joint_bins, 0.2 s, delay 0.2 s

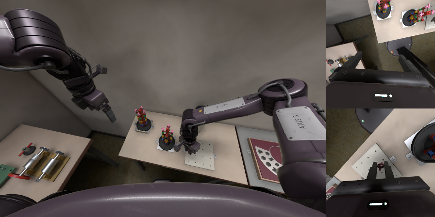R joints 87 27 -127 106 -63 -6 -144, 337 -161 81, -15 -14 -98, 73 65 -21, 21. L joints 152 49 -136 125 -74 33 124, 394 240 404, 0 0 -100, -50 -87 0, 110. Torso joints 853. Base. Camera 132 -1 758, 62 -1 -78, -2 -100 0

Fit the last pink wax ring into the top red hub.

148 106 138 136 116 144 127 47 130 127 129 127 126 131 127 255 124 128 128 128
